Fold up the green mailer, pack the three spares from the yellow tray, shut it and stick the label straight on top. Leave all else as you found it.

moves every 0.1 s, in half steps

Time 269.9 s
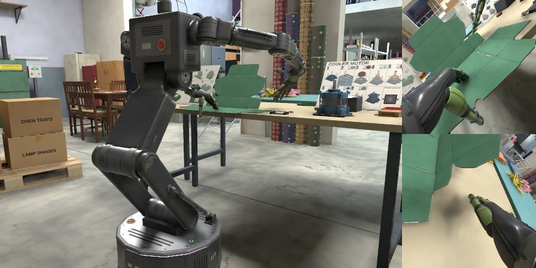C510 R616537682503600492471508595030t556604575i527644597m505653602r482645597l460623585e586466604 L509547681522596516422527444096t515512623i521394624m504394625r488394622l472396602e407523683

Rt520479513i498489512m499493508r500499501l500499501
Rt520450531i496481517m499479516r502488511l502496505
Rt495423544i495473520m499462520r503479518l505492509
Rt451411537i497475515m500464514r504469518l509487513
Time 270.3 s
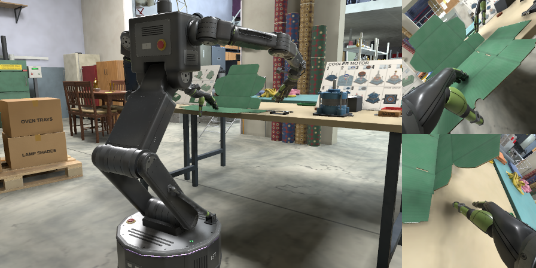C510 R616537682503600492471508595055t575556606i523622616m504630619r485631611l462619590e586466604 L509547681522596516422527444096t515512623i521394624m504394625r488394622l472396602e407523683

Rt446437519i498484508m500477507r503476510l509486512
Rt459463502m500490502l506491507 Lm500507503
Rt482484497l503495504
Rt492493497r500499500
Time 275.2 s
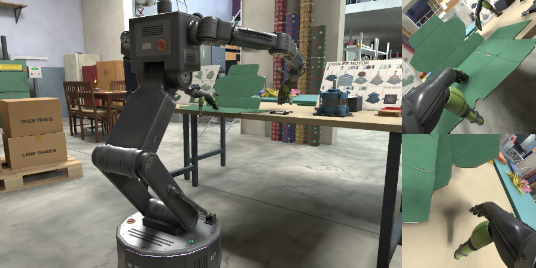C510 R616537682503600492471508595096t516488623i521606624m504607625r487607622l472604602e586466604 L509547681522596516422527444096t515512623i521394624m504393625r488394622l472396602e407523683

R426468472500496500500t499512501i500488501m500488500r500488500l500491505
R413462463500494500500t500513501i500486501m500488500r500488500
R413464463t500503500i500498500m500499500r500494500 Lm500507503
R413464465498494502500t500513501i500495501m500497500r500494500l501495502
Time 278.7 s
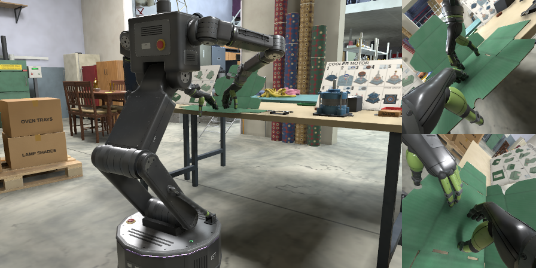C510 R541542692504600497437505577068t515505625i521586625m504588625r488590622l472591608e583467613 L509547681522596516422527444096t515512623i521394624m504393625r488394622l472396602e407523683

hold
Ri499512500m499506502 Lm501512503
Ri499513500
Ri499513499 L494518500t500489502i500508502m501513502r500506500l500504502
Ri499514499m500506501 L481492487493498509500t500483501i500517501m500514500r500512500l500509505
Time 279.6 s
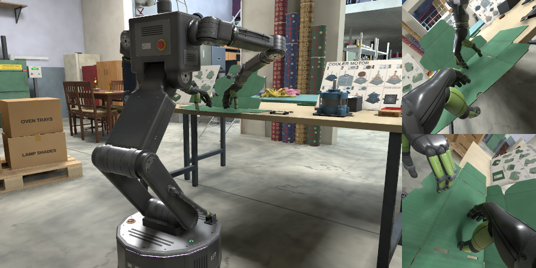C510 R541542692504600497436505577069t515505625i522587626m504589625r488590622l472591608e584467613 L503541677523595520425531441064t515492625i521415625m504411626r488412622l472407608e403524679

Ri498516497m499506500 L472510500520486476500t500495500i500505500m500510500r500505500l500508501e450500470
L472514502520484476500t500497500r500504500l500505500e453500466
Ri497516497 L474514502520484476500t500493500i500505500m500501500l500504500
Rm499505501 L480514506518486479500t500499500i500501500m500501500
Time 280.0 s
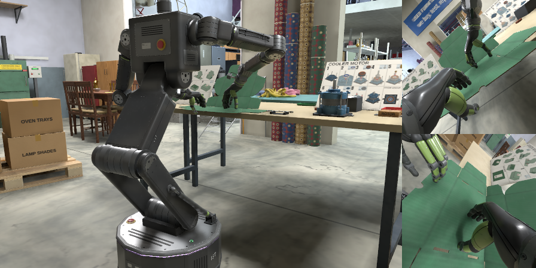C510 R541542692504600497436505577070t515505625i521588625m504590625r488590622l472591608e584467612 L497543677536585538440553440050t515485624i521421625m504420625r488419622l473417609e393524672

Ri498516497 L487514511517490483500t500492499i500505500m500503499l500501500
Ri498516497 L502512522511492487500t500502500i500499500m500501500
L516510531507494491500
Ri500504500m499506503 L527506538
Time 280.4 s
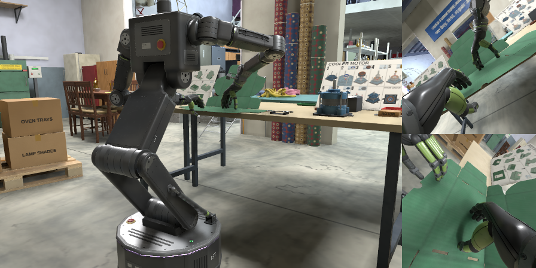C510 R541543693504600497436505577076t515505625i519602623m504587623r488590622l472591608e583467613 L496545680541577548449563442045t515483624i521423625m504422625r488420622l473418609e392524670

Ri500498501m499508504 L531504538
Ri500495502m499509505 L522504526
Ri501492502m499510505 L509502511
Ri501490502m498510505
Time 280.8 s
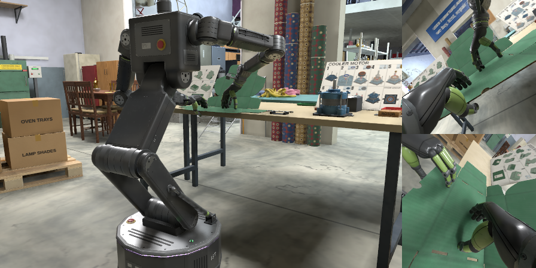C510 R540542693505600497436505577075t515504625i519601624m505586624r488590622l472591608e583467613 L501546686542576549450564442049t515485624i521421625m504421625r488420622l473418609e395525672

Ri501489501m498512504
Ri501489501
Ri501489501m498513504
Ri501490501m498514503 L502502504
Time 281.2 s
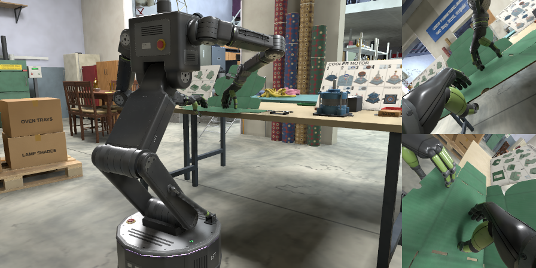C510 R540542693505600497437505577071t515504625i520594625m505586625r488590622l472591608e583467613 L501546686542576549450565442049t515485624i521421625m504421625r488420622l473418609e395525672

Ri501490501m497515503 L504504506
L506502506
Ri501492501m497516503
hold
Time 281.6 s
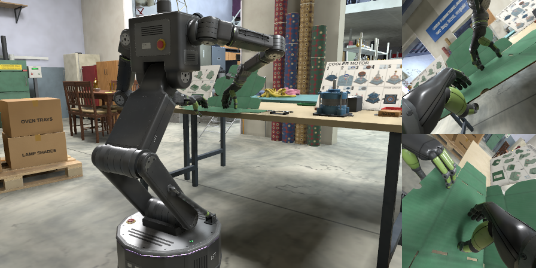C510 R540542693505600497437505577069t515504625i521590625m504586625r488590622l472591608e584467613 L502546686542576549450564442049t515485624i521421625m504421625r488420622l473418609e395525672

Ri501492500m497517502
Rm497518502 L500498504
Rm497518501 L500478504498500500500e503498510
Rm497518501 L502456504496500502500e507498513
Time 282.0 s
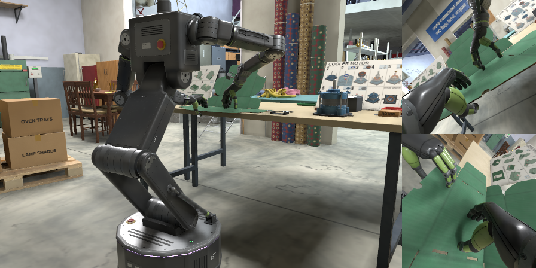C510 R541542693505600497437505577067t515504625i522585625m504587625r488590622l472591608e584467613 L502544686542577549450564442050t515486624i521421625m504421625r488420622l473418609e396524673

Ri499499500m496518501 L507448510492500507500
Ri499499501 L513448517487500511500
Ri499500501m496519501 L518452525481500515500
Ri500501501m497519501 L524458528475500520500t500495500
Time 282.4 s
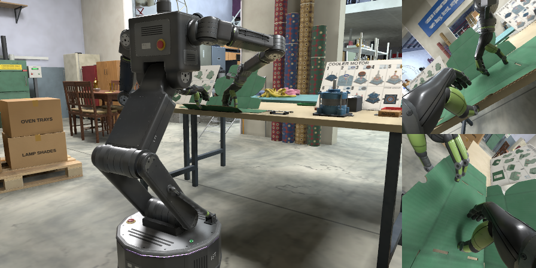C510 R541542692504600497437505577068t515505625i521585626m503588625r488590622l472591608e584467613 L503534688536584541446555436054t515490624i521421625m504421625r488420622l473418609e401525676

L527468532474500524500t500494500
Ri500502500 L529476536474500524500t500493500
Ri499503500 L531482540474500524500t500492500
L533488542474500524500t501491500e575482534
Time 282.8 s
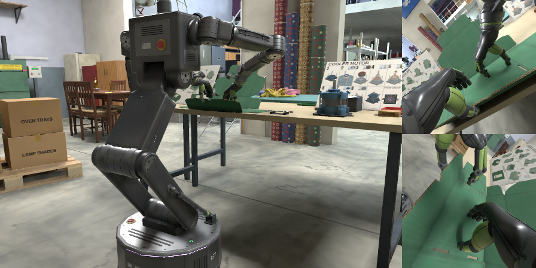C510 R541542693504600497437505577069t515505625i521586626m503591625r488590622l472591608e584467613 L508530693522594526439534429054t514490625i521421625m504421625r488420622l473418609e416524682

Ri499503500m498516501 L538496545474500522500t501490499e573478534
Rm499515501 L540504549476498522500t502489499
L538512549477498520500t502489499
R502534496i500504500 L536520547481500515500t503489499e542472531
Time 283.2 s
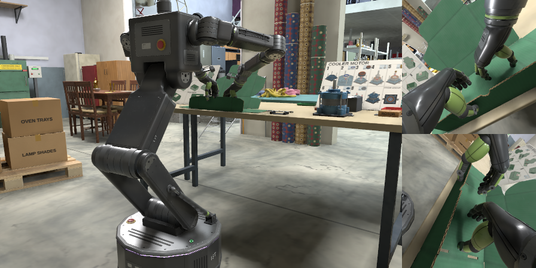C510 R541542692504600497437505577070t515505625i521587626m503592625r488590622l472591608e584467612 L516530702504600505435506425052t513488624i521421625m504421625r488420622l473418609e431519688

Rm500514501 L533530544485500511500e529468536
L529532542489498509500t503489499e524476524
Ri499504500m500513502 L518522529e515488511
Ri499505500
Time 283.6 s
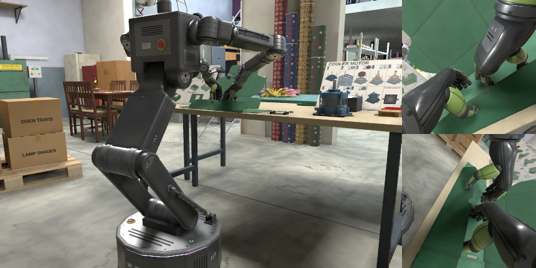C510 R541542693504600497437505577071t515505625i521588626m503592625r488590622l472591608e584467612 L521535708497600496434495425052t514488624i521421625m504421625r488420622l473418609e436514694

Rm500512502 L503508510500498500500t503488500
Ri499505499m500511501 Lt504487500
Rm500510501
Lt504486499
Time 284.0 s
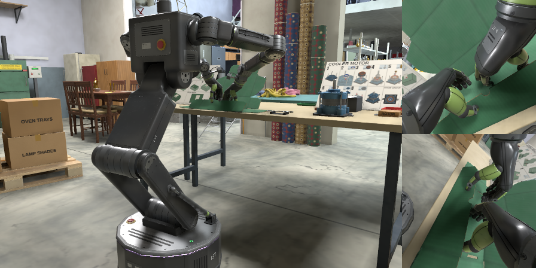C510 R541542693505600498437505577071t515505625i521589625m503592625r488590622l472591608e584467613 L521535708496600495434494425053t514489625i521421625m504421625r488420622l473418609e436514694

Ri499505500m501509502 Lt504485499
Lt504484499
Rm501508502
Lt504484498
Ri498505500 Lt505483498
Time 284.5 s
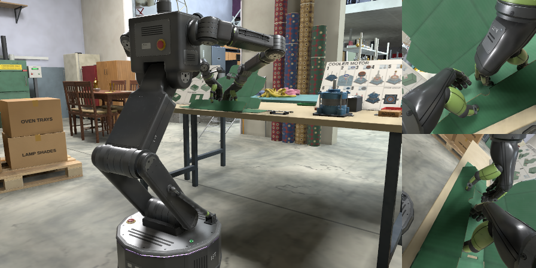C510 R541542693505600498437505577071t515505625i521589625m504592625r488590622l472591608e584467613 L521535708496600495434494425052t514488625i521421625m504421625r488420622l473418609e436514694

Rm501507503
Ri498506500 Lt505483498
Rm501506502 L500506506502498498500
L492494495506498496500t505482498
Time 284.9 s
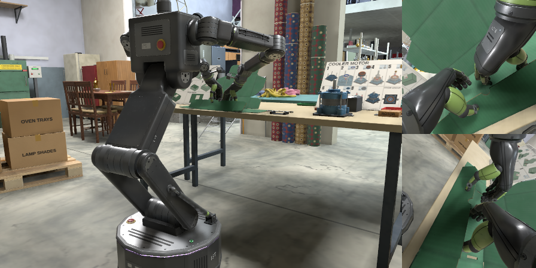C510 R541542693505600498437505578072t515505625i520592626m504591625r488590622l472591608e584467613 L521534708496600495434494425051t515487625i521421625m504421625r488420622l473418609e436514694

Ri500502499 L481482481509498491500
Ri501501499m500507502 L472480470513498489500t503488498
L465484465517498487500t501495499
Ri501500500m500506503 L463490463521498482500t500500499e448528472
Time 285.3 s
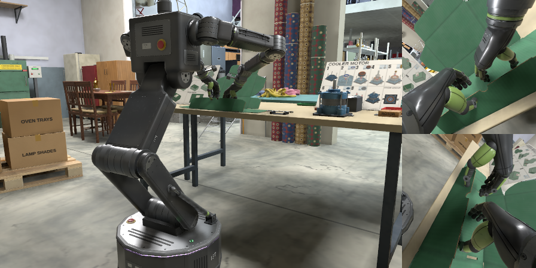C510 R541542693504600498437505577072t515505625i520592625m505590625r488590622l472591608e584467613 L517530703503600503434505425037t518473623i521421625m504421625r488420622l473418609e430517692

Ri501499500 L461498461525500480500t499503500e439530465
Rm499506503 L461504459526500478500t498506501e431526467
Ri501498501 L465508463524498478500t498507501
L478508478515500485500t498508501
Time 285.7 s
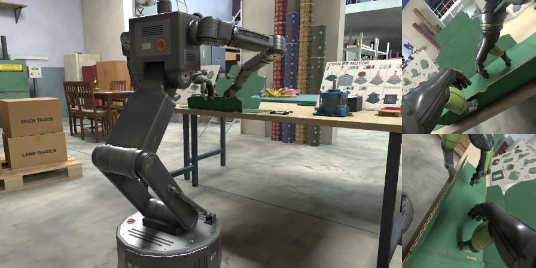C510 R541542693505600498437505577071t515505625i520592625m505590625r488590622l472591608e584467613 L509529694520595524438531428042t517478623i521421625m504421625r488420622l473418609e417523685

Ri501498501 Lt498507501
Rm499507503 Lt499505501
Ri501497500
hold
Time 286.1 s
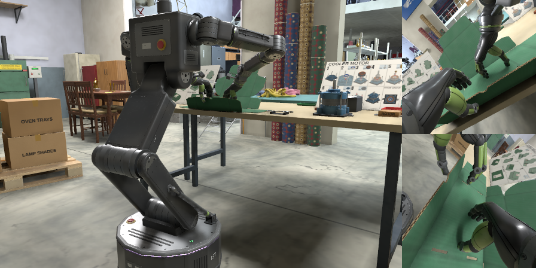C510 R541542693505600498437505578071t515505625i520591625m505589625r488590622l472591608e584467613 L508529693523594526439535429049t515485625i521421625m504421625r488420622l473418609e414523684

Ri502497500m498507503
Ri501497501
L498500502
hold
Ri501497500
Rm499508502
hold
R505534488488498495500
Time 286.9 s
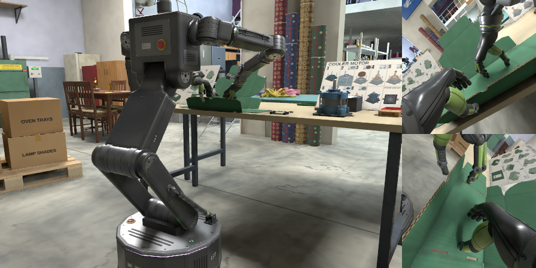C510 R541542693505600498437505577070t515505625i521589625m504589625r488590622l472591608e584467613 L508529693523594526439535429049t515485625i521421625m504421625r488420622l473418609e414523684

R505534488488492495500i500497500
R507532487488488495500
R507532487486488495500
R505532488486490495500
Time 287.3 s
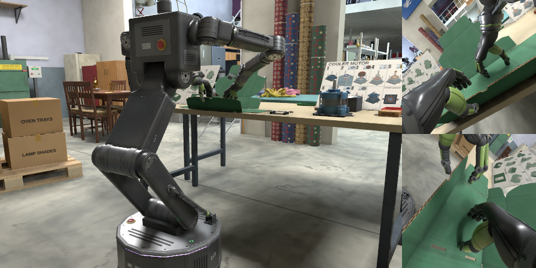C510 R542542693504600498432505573071t515505625i521590625m503591625r488590622l472591608e583468613 L508529693523594526439535429049t515485625i521421625m504421625r488420622l473418609e414523684

hold
hold
L481508519492504495500t500506500i500494500m500494500r500495500l500494500
L463516537483508489500t500508500i500492500m500492500r500493500l500493500
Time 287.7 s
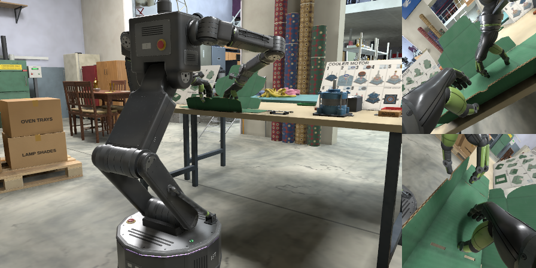C510 R542542693504600498430505572071t515505625i521589625m503591625r488590622l472591608e583468613 L507529693523594525438534429050t515486625i521421625m504421625r488420622l473418609e410522685

Rm501505503 L453516544479510488500
L453516544481510487500l500498500
Ri500497501 L455516544481512485500
L457516541481512485500e408440525
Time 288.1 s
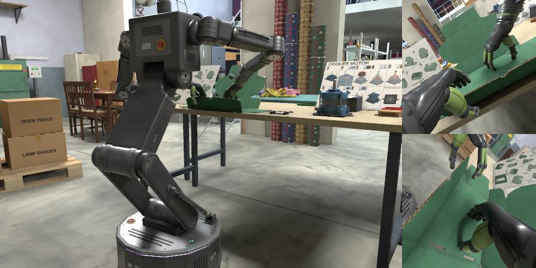C510 R542542694504600498430505572070t515505625i521588625m503590625r488590622l472591608e583468613 L496534703535593508436530430065t515493625i521413625m504413625r488413622l472410609e389514689

Rm501505503 L457516543479510488500
R503534488 L457518543479510488500
Ri499498500 L457518543481510487500
Rm501505502 L461516543483510487500
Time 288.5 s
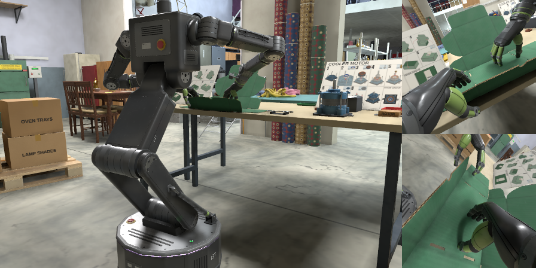C510 R542542694504600498430505572070t515505625i522588626m504590626r488590622l472591608e583468613 L487537711544589491433526431065t515493625i521413625m504413625r488413622l472410609e373500694

Ri499499500 L485504545487506493500
L512492545
Ri499500500m502506502 L527490542
L531492540498502502500
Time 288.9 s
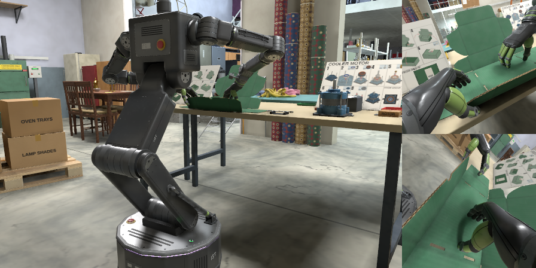C510 R542542694504600498430505572070t515505625i522588626m503590625r488590622l472591608e583468613 L486537720547587485432525431065t515493625i521413625m504413625r488413622l472410609e373494699

L537494535496502504500
Rm502505502 L542494531496502506500
Ri498500500 L546496523496502506500t499498500
L549498514496504506500
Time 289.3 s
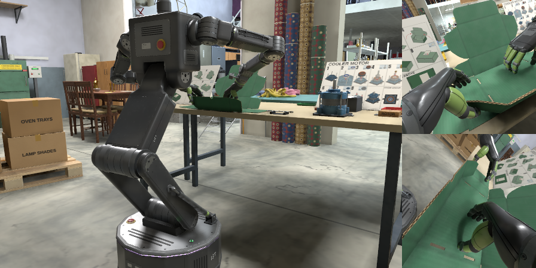C510 R542542694504600498430505572070t515505625i522588626m504590625r488590622l472591608e583468613 L495536727543588481429520432067t515495625i521413625m504413625r488413622l472410609e383495706

L551500506494504506500t499497500
L552502500494504506500t500496500
Ri498501499m502504502 L550502492496500506500e553510514
L547502482496494506500
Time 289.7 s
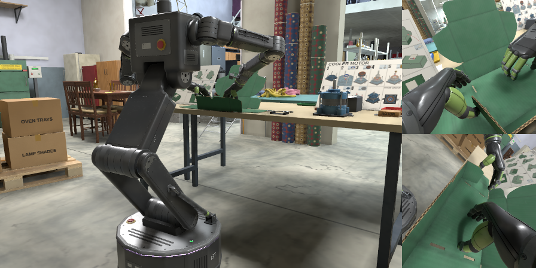C510 R542542694504600498430505572070t515505625i521589625m504590625r488590622l472591608e583468613 L506536726538590477427513433065t514494624i521413625m504413625r488413622l472410609e394497710

L542502475496488504500t501497500
L536504467496486504500
Ri499501501 L527506458496486504500t502498500
L519506454498486502500t502499500
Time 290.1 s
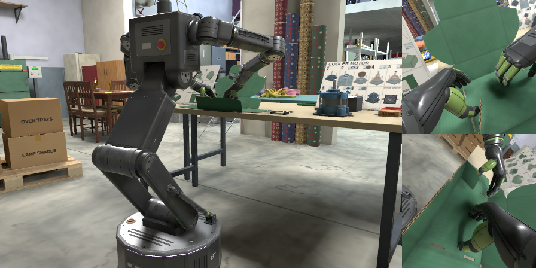C510 R542542694504600498430505572071t515505625i520589625m504590625r488590622l472591608e583468613 L513537721537590477432509427063t514491624i521413625m504413625r488413622l472410609e403503707

L510508453498490500500t502500500
Ri500500501 L505508458t502501500
Rm501503503 L500506472500498500500t501502500
hold
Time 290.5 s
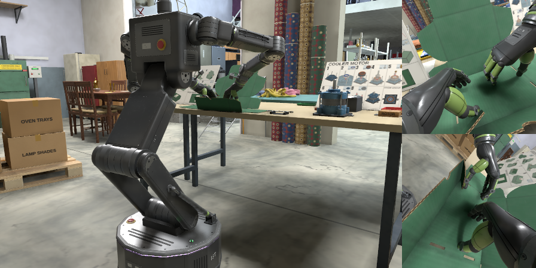C510 R542542694504600498430505572071t515505625i520589626m504590625r488590622l472591608e583468613 L515539711538590479437508423062t516491624i521413625m504413625r488413622l472410609e405508703

Lt500503500
Ri501501500
Ri501501499m501503502 Lt500503500
L500500504
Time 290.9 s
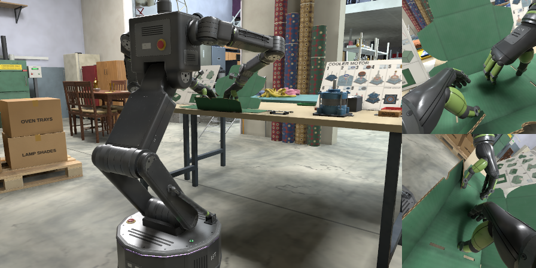C510 R542542694504600498430504572070t515505625i520589626m505590625r488590622l472591608e583468613 L515539711538590479437508423064t516492624i521413625m504413625r488413622l472410609e405508703

Rm500502502 L501498516t499502500
L500494530t499502500
L497492536500504500500
L495494535500506500500
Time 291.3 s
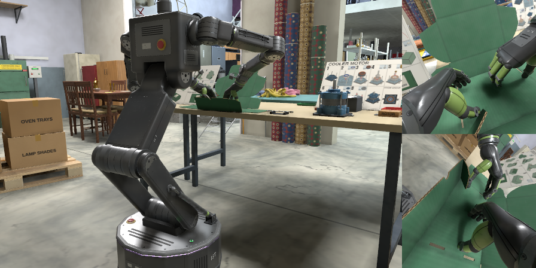C510 R542542694504600498431505572070t515505625i521589625m505590625r488590622l472591608e583468613 L515538716538590478436508424066t515494624i521413625m504413625r488413622l472410609e404506705

Rm499502503 L491494535502508500500
L487494533502510498500
Ri501501501 L480496530502512498500t500499500
L478498526504512498500e471472514
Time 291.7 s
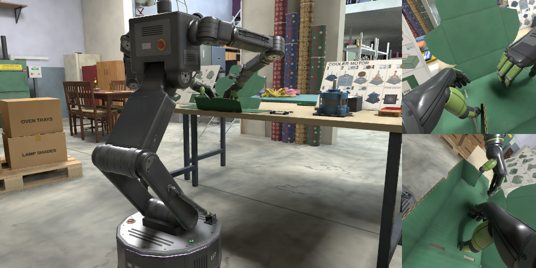C510 R542542694504600498430505572070t515505625i520589625m504590625r488590622l472591608e583468613 L512537723537590477431510429066t515494624i521413625m504413625r488413622l472410609e401501708

Ri502501501 L476498524504510496500
L476498522502508496500
L483500513500506498500
Ri502502500
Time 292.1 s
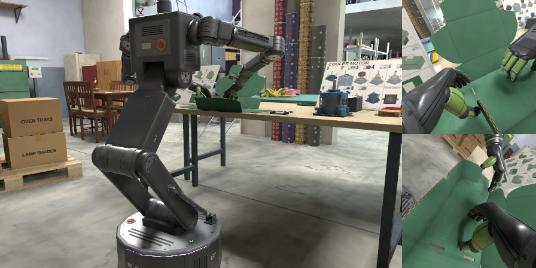C510 R542542694504600498430505572070t515505625i520589626m504590625r488590622l472591608e583468613 L507536727537590476427513433065t515493624i521413625m504413625r488413622l472410609e395496710

hold
hold
hold
Ri502502499m499502502
Rm498502502 L504498498
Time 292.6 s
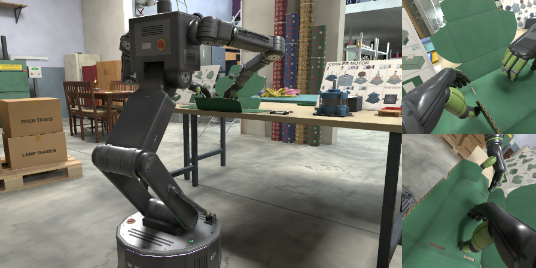C510 R542542694504600498430505572070t515505625i521589625m504590625r488590622l472591608e583468613 L507536727537590476426513434065t515493624i521413625m504413625r488413622l472410609e395496710

hold
Rm499502503
Rm499502503
hold
Ri500501501 L494498504500500502500
L467486519499496512500
